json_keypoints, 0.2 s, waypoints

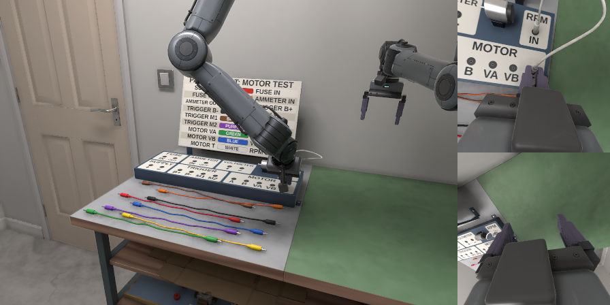R 369 -78 1121, 0 2 -100, 1 -100 -2, 94. L 114 141 941, 64 12 -76, 19 -98 1, 11. Base. Camera -732 -156 1353, 80 49 -34, 52 -85 1
{"right": {"points": [368.8, -80.3, 1241.4, 368.6, -20.8, 1122.7, 370.1, -134.7, 1120.2]}, "left": {"points": [36.6, 126.6, 1032.0, 116.8, 125.2, 941.3, 110.7, 156.0, 940.9]}, "base": [0.0, 0.0, 0.000]}

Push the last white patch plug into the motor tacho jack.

{"right": {"points": [368.7, -80.6, 1241.3, 368.5, -21.1, 1122.6, 370.1, -135.0, 1120.2]}, "left": {"points": [36.1, 125.9, 1028.4, 114.9, 129.6, 937.4, 110.9, 149.7, 937.1]}, "base": [-0.1, 0.1, 0.000]}
